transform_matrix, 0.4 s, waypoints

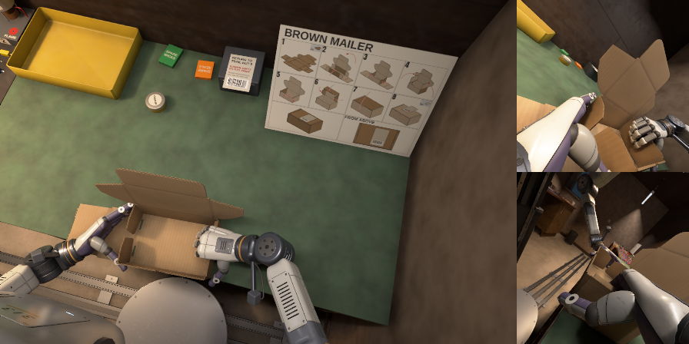R 290 -139 913, -3 38 -93, -7 92 38, 6, tips 84 17 103, 20 37 113, 5 39 114, -11 40 109, -23 46 103. L 280 40 932, 6 -100 -8, -100 -6 -4, 96, tips 2 28 114, 27 -138 104, 4 -131 119, -15 -129 111, -35 -122 86. Base. Camera 208 -292 1871, 32 7 -94, 25 -97 1
right matrix: -0.997 -0.074 -0.030 0.290 -0.079 0.923 0.375 -0.139 0.000 0.377 -0.926 0.913; gripper: 0.006; thumb: 0.084 0.017 0.103; index: 0.020 0.037 0.113; middle: 0.005 0.039 0.114; ring: -0.011 0.040 0.109; little: -0.023 0.046 0.103
left matrix: -0.034 -0.998 0.061 0.280 -0.078 -0.058 -0.995 0.040 0.996 -0.039 -0.076 0.932; gripper: 0.096; thumb: 0.002 0.028 0.114; index: 0.027 -0.138 0.104; middle: 0.004 -0.131 0.119; ring: -0.015 -0.129 0.111; little: -0.035 -0.122 0.086
base: 0.000 0.000 0.000

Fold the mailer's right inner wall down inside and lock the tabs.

right matrix: -0.997 -0.075 -0.029 0.291 -0.081 0.925 0.371 -0.140 -0.001 0.372 -0.928 0.913; gripper: 0.007; index: 0.020 0.042 0.113; middle: 0.005 0.037 0.113; little: -0.021 0.044 0.100
left matrix: 0.006 -0.998 0.061 0.281 -0.052 -0.062 -0.997 0.042 0.999 0.003 -0.052 0.926; thumb: 0.004 0.026 0.116; index: 0.028 -0.138 0.103; middle: 0.004 -0.128 0.120; ring: -0.015 -0.128 0.112; little: -0.045 -0.122 0.085
